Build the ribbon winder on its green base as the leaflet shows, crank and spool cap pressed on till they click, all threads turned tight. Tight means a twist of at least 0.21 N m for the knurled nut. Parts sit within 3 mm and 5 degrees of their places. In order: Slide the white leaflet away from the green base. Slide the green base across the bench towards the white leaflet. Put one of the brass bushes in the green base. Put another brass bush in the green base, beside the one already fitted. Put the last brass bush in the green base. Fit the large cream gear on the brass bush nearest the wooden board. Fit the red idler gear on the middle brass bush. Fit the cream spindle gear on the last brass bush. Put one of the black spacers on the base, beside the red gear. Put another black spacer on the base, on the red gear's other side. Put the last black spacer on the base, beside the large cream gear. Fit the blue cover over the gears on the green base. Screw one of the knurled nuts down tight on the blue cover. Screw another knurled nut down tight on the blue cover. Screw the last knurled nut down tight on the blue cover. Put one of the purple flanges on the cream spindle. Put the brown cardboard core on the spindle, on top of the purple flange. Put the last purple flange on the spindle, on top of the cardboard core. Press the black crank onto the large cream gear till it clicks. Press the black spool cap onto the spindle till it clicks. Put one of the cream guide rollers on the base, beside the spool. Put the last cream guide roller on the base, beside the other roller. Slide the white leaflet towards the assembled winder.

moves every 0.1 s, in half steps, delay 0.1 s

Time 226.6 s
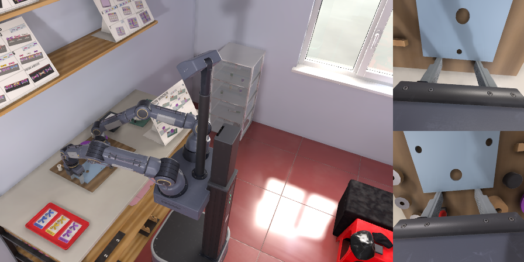C540 R364854606500600499412500547062e435760608 L338854556500600501588500453063e393755516

R499466490 L508464511
R499442490 L508442511
R499430490 L510430513e509472489
R499422490 L507424513e511470489
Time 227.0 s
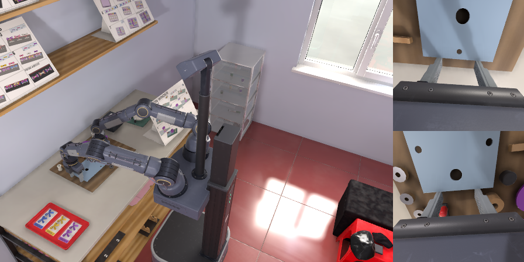C540 R364845606500600499412500547062e437753608 L338844556500600501588501453063e395749514

R499428490 L508428511
R499442490 L510442513
R499456490 L510458513
R499474490 L507476513
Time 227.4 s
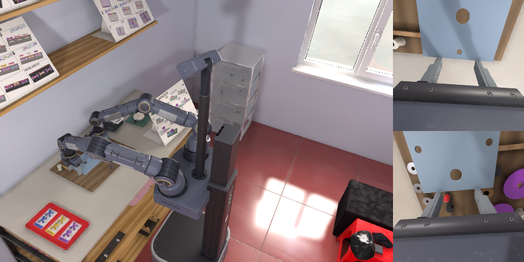C540 R365834606500600499412500547062e439747608 L338834556500600501588501453063e398743513

hold
hold
hold
hold
B500495499
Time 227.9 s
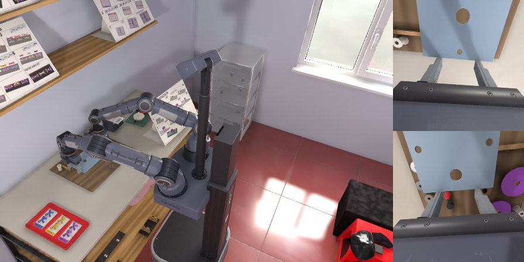C540 R364832606500600499412500547062e439747608 L338832556500600501588500453063e398743513

B500486499
R499494493 L510496516 B499475499
B499465498
B499456497
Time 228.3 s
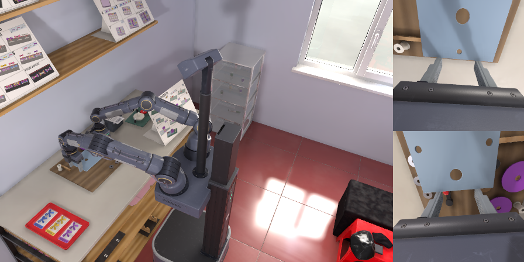C540 R368832612500600500412500547062e444747617 L341832563500600501588500453063e402743522

B499449497
B498441497
B498437497
B498433496
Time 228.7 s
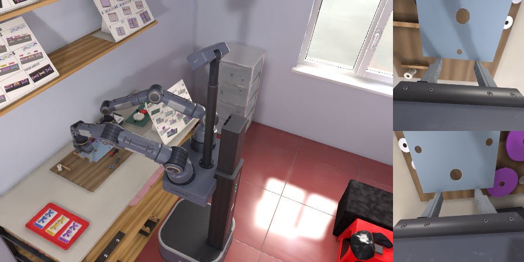C540 R379832634500600499412500548062e455747639 L352832585500600501588500452063e413743544

B498431496
B498431496
B499430496
B499434496
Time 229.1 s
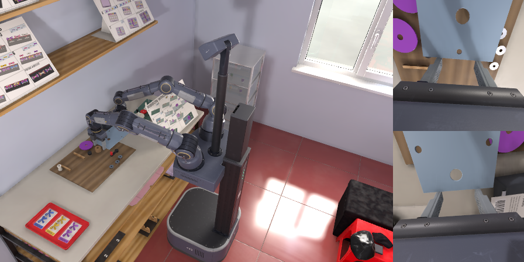C540 R393832662500600499413500549062e469747666 L366832613500600501587500451063e426743572

B498440497
B498445497
B499452497
B499459498
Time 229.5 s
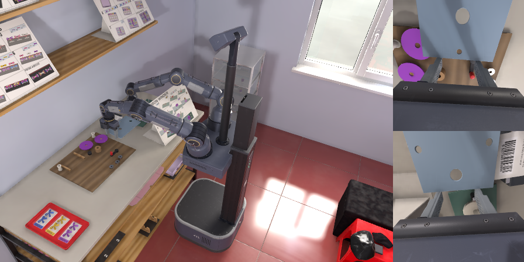C540 R405832685500600499413500550062e481747687 L378832637500600501587500450063e437743593

B499469498
B500479499
B500490499
R495496485
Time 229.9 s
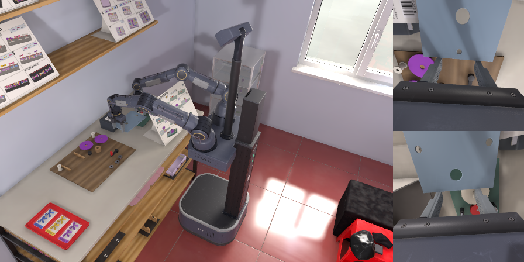C540 R411832697500600499414500550062e486747696 L383832648500600500586500450063e441743603

hold
hold
hold
R500494506 L514496526
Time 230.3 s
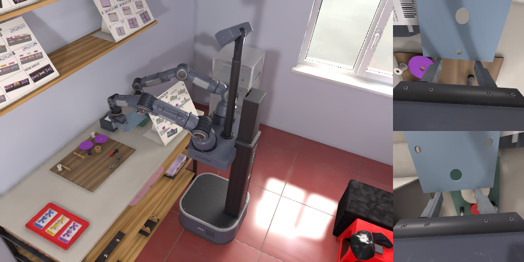C540 R411832697500600499414500550062e486747696 L383832648500600501586500450063e441743602

R504494520497498503500 L520496540504498498500
R507494539497496503500 L525498559504496498500
R509496552496496502500 L529498568504496498500
R511496559496494502500 L532498577504494498500
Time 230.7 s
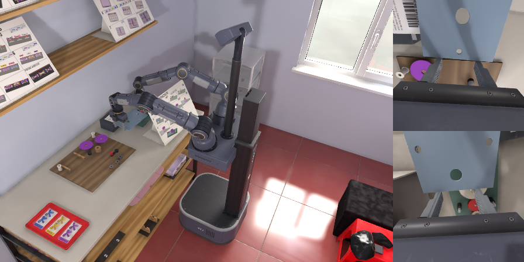C540 R413832704500600500413500548062e487746701 L386832655500600501587501451063e441743607

R511496562496494504500 L531496578504494498500
R511496562497494503500 L533496580504494498500
R511496562496494502500 L533496580504494498500
R511496559496494502500 L531496578504494498500
